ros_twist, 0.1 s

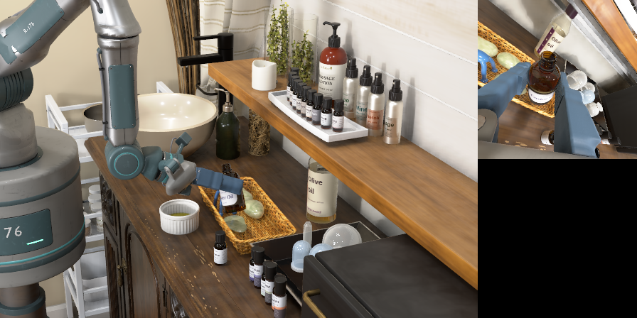R 333 440 134, 14 92 -37, 92 2 38, 44. Camera 1745 -136 860, -85 35 -40, 38 92 0

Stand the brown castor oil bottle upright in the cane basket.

twist: {linear: {x: 0.043, y: 0.037, z: -0.015}, angular: {x: 0.02, y: 0.48, z: -0.47}}
gripper: {position: 0.035}
